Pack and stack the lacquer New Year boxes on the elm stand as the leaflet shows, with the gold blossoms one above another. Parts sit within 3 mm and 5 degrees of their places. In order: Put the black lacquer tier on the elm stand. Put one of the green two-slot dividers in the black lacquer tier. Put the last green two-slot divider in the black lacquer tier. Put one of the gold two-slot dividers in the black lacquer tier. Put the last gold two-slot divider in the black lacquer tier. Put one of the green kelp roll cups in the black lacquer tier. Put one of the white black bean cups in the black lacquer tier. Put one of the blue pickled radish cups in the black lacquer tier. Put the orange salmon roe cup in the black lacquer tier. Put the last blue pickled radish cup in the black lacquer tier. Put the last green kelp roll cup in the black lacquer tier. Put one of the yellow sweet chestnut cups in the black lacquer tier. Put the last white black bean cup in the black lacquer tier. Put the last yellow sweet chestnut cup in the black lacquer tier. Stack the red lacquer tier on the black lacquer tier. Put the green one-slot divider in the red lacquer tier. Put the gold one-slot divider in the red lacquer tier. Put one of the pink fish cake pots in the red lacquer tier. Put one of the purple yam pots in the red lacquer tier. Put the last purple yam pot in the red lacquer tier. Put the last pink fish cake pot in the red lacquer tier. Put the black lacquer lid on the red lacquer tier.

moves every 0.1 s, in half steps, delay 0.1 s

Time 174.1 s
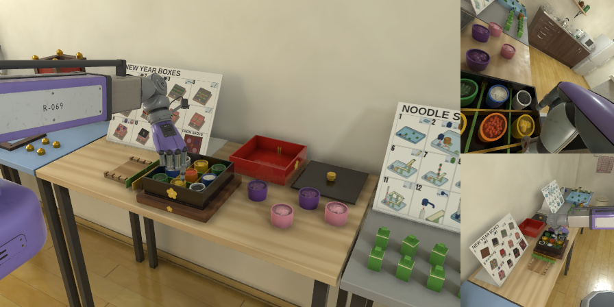C527 R463631478499600502551502414030t515513623i515580623m507535584r492531577l482532567e437575476

R501498498l500500502
Ri500497500
Rt508505500i500504500m499501503
Rt535522497i502526495m498514520r499503509l500501502
Rt551544484i506547483m496558536r495532535l495511519
Rt544562467i509551473m497595519r492580534l485544532
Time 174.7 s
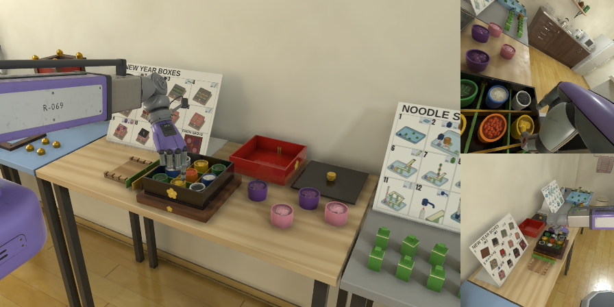C527 R463631478499600502550502414028t520517623i515582623m506537589r492531579l482532571e437575476

Rt513567456i509536474m500591494r493594511l475570517
Rt486551465i507518483r496577481l483573493
Rt487525482l493544484
Rt491506498i499496504m500502498r499514488l499518487
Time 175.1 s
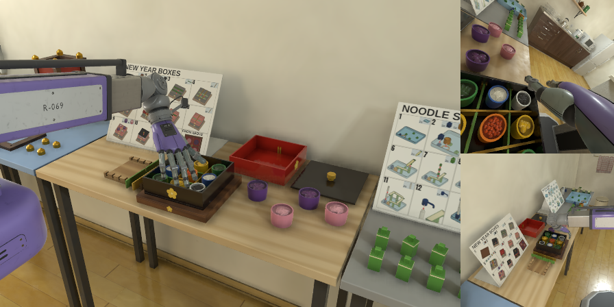C527 R463631478499600502550502414030t567594580i525639594m504639608r483626607l459599597e437575476

Rt497491507i493472522m499480513r500493507l501503497
Rt491478512i490442530m499430516r502453523l503484511
Rt482464509i493426521m501410495r506409505l512442514
Rt471456499i499436505m503420470r508410480l518425494
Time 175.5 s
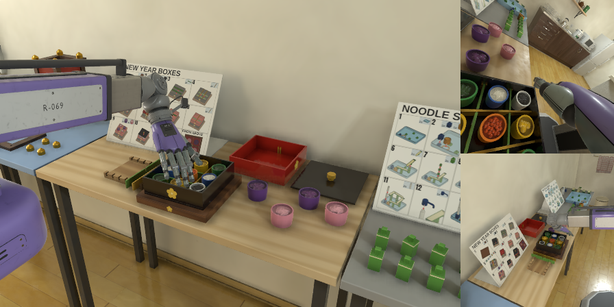C527 R463631478499600502550502414007t555593584i519613614m503617619r483625608l460613589e437575476

Rt473464493i501463497m504460472r507441461l517438474
Rt482478494l513472475
Rt493492498i500496499m500495492r501494487l507492485
Rt498498499m500497493r500498495l502497494
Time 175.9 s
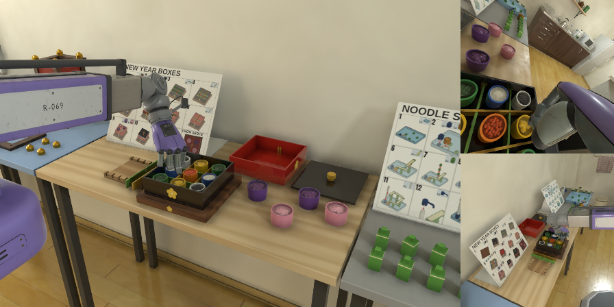C527 R463631478499600502550502414000t525547583i517553620m506539594r491533583l479535578e437575476

R503496497500496500500t499499499l500498497
R506492496500492500500l501499498
R513492495500482500500t499499498
R519496493500474500500t499500498
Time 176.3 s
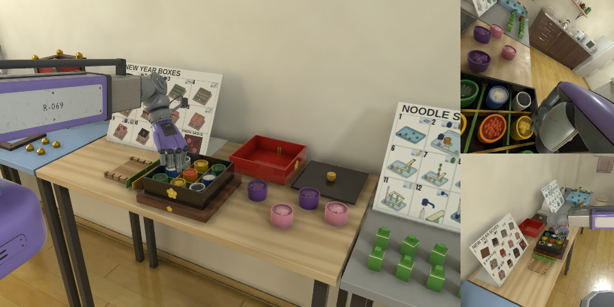C527 R464630478499600501553502415000t523545582i518550619m506537587r491531578l480532572e437574476

R521500492500468500500
R524502491500464500500
R525502489499462497500t499500500
R525504489499464497500
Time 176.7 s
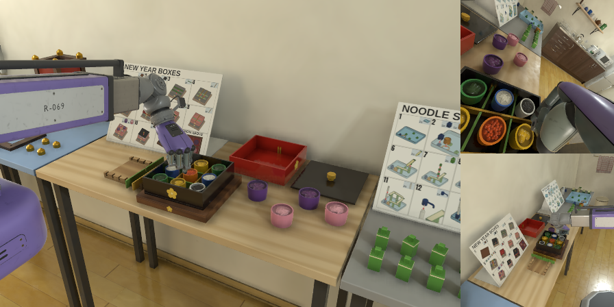C527 R468630476498600501570502429000t522545580i518550619m506537587r491531578l480532571e437574471

R522504490501466498500
R521504492501466498500
R519504493501472498500
R514504493501480498500
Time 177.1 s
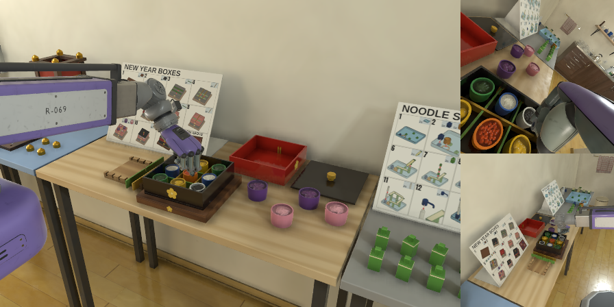C527 R473631475499600500586501449000t521545580i518550619m506537587r491531578l480532571e437575464

R509500495500488500500
hold
R501500498
hold
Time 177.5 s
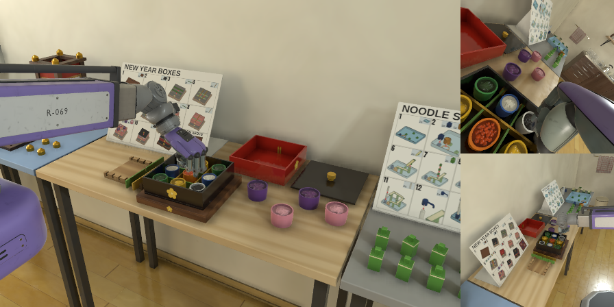C527 R475631474499600499591501458000t521545580i518550619m506537587r491531578l480532571e438575461

hold
R499504497
R499510497
R501516498
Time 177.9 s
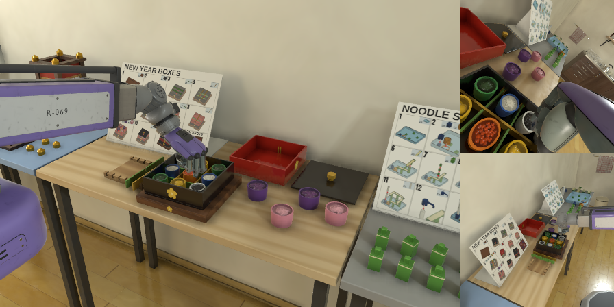C527 R475632474499600499591501458000t521545580i518550619m506537587r491531578l480532571e438576461

R500518500
R500518500
R500514500
R501510498
